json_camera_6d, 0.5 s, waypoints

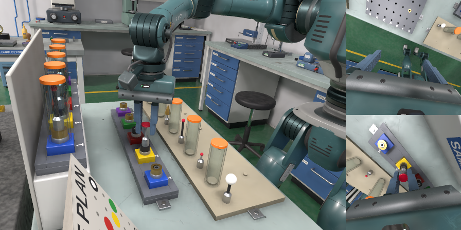R -61 29 544, -8 91 42, -99 -11 6, 21. L 332 -37 272, -8 90 42, -51 -40 76, 110. Base. Camera 1213, 8 -90 -42
{"right": {"position": [-0.061, 0.029, 0.544], "rotation": [-0.099, 0.410, -0.907, -0.992, -0.114, 0.057], "gripper": 0.021}, "left": {"position": [0.332, -0.037, 0.272], "rotation": [-0.857, 0.149, -0.494, -0.509, -0.402, 0.761], "gripper": 0.110}, "base": [0.000, 0.000, 0.000]}

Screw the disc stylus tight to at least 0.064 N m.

{"right": {"position": [-0.062, 0.033, 0.546], "rotation": [0.735, 0.337, -0.588, -0.673, 0.265, -0.690], "gripper": 0.036}, "left": {"position": [0.332, -0.037, 0.272], "rotation": [-0.857, 0.147, -0.495, -0.509, -0.400, 0.762], "gripper": 0.110}, "base": [0.000, 0.000, 0.000]}
